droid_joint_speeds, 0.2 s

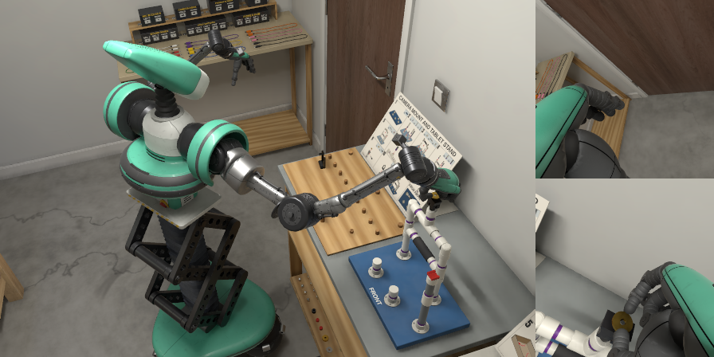R joints -19 74 83 65 63 -93 -12, 261 -777 367, 13 8 -99, 82 -58 6, 9, tips 18 29 106, 18 63 108, 7 44 65, -10 42 57, -22 41 52. L joints 65 35 -37 109 43 -104 42, 533 157 307, 0 0 -100, -100 0 0, 96, tips 15 12 123, 21 -106 124, 4 -106 125, -13 -107 122, -28 -104 102. Torso joints 285. Base. Camera -707 -1075 1298, 55 51 -66, 63 -77 -7

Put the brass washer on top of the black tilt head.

[0.00, -0.02, -0.01, 0.02, 0.00, 0.01, 0.00, 0.95, 0.000, 0.000, 0.000, 0.000, 0.000, 0.000, 0.000, 0.000, 0.000, 0.000, 0.000, 0.000, 0.000, 0.000, 0.000, 0.00, 0.00, 0.00, 0.00, 0.00, 0.00, 0.00, 0.00, 0.000, 0.000, 0.000, 0.000, 0.000, 0.000, 0.000, 0.000, 0.000, 0.000, 0.000, 0.000, 0.000, 0.000, 0.000, 0.000, 0.000, 0.000, 0.00]
